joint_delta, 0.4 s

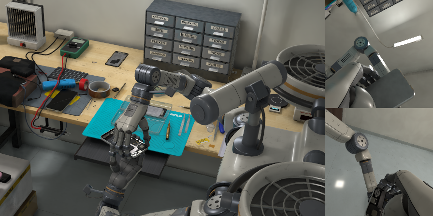R joints 84 47 -55 110 109 -84 6, 358 -62 925, -23 7 -97, 41 91 -3, 65, tips 16 8 125, 20 87 126, 4 88 125, -13 88 122, -28 88 109. L joints 64 8 -111 61 -128 -93 46, 414 -87 916, 11 -4 99, 39 92 -1, 65, tips 16 -7 125, 21 -86 125, 4 -87 125, -12 -87 121, -27 -83 109. Torso joints 391. Camera -4 1098 1894, 21 -80 -56, -96 -29 6

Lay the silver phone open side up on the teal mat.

R500501500502499501502485t502537493i500480498m500489498r500494500l501497501 L500500500501501501499502t500502500i500498500m500498500r500498500l500498500
